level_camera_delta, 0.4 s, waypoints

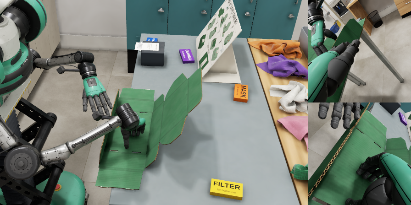R -72 902 983, -1 100 1, 11 0 99, 52, tips 18 14 125, 21 81 126, 4 80 125, -13 81 122, -28 83 110. L -220 900 1136, 9 97 -22, -38 24 89, 30, tips 55 -104 74, 27 -143 97, 5 -153 102, -21 -143 100, -39 -127 81. Base. Camera 1719, 1 60 80, 100 -2 0

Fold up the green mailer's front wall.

R499516497499501502499t499501500i501498500m499503502r500500500 L480520588499499501501i499500500r503497496l498506505 B500500500
